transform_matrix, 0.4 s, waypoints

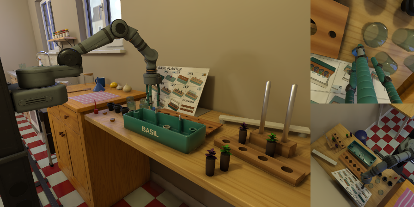R 633 -119 41, 0 0 -100, -89 46 0, 55. Base. Camera -114 -919 370, 67 69 -28, 71 -70 -2
matrix: -0.455 -0.890 0.003 0.633 -0.890 0.455 0.000 -0.119 -0.002 -0.003 -1.000 0.041; gripper: 0.055
base: 0.000 0.000 0.000

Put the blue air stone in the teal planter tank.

matrix: -0.452 -0.892 0.005 0.632 -0.892 0.452 -0.001 -0.119 -0.002 -0.004 -1.000 0.024
